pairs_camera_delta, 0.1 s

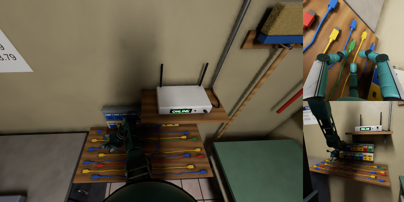R -274 264 837, -65 35 68, 0 -89 45, 33, tips 0 -25 152, 21 12 152, -22 12 152. Base. Camera 1733, 0 -68 -73

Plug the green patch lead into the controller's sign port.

position x=-3 y=+2 z=+2 rotation rx=+0.2 ry=+0.0 rz=-0.3 grip=-1 thumb thumb_x=+0 thumb_y=+0 thumb_z=+0 index index_x=+0 index_y=+0 index_z=+0 middle middle_x=+0 middle_y=+0 middle_z=+0 | base forward=+0 left=+0 turn_left=+0.0
